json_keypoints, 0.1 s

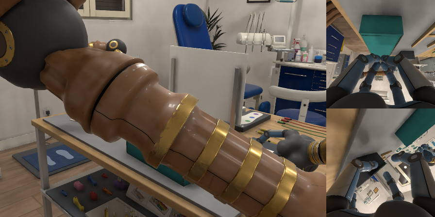R 736 -223 912, 17 89 -43, 8 42 90, 30, tips 0 -25 179, 55 0 179, 0 25 179, -140 0 161. L 580 155 988, -2 -71 -71, 68 50 -53, 8, tips 0 14 179, 14 0 179, 0 -14 179, -14 0 179. Base. Camera -53 -642 1308, 64 71 -29, 75 -66 3
{"right": {"points": [715.3, -329.4, 963.5, 733.6, -233.2, 889.8, 737.4, -212.3, 934.8], "thumb": [0.0, -24.6, 179.2], "index": [54.9, -0.2, 178.8], "middle": [0.1, 24.8, 178.8], "ring": [-140.1, -0.2, 160.5]}, "left": {"points": [582.8, 240.2, 1072.9, 589.6, 162.6, 980.6, 570.4, 148.3, 995.5], "thumb": [0.0, 13.5, 179.2], "index": [13.8, -0.4, 179.2], "middle": [-0.4, -14.3, 179.0], "ring": [-13.8, -0.1, 178.9]}, "base": [0.0, 0.0, 0.000]}

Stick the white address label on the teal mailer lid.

{"right": {"points": [715.3, -329.3, 963.4, 734.0, -231.2, 893.9, 737.1, -214.1, 930.8], "thumb": [0.0, -18.7, 178.2], "index": [55.4, 0.3, 179.6], "middle": [0.0, 21.8, 178.8], "ring": [-139.5, -0.2, 160.6]}, "left": {"points": [582.8, 240.3, 1072.9, 589.6, 162.6, 980.6, 570.5, 148.4, 995.4], "thumb": [0.0, 13.8, 179.4], "index": [13.7, -0.4, 179.2], "middle": [-0.3, -14.2, 179.0], "ring": [-13.5, -0.1, 179.2]}, "base": [0.0, 0.1, 0.000]}
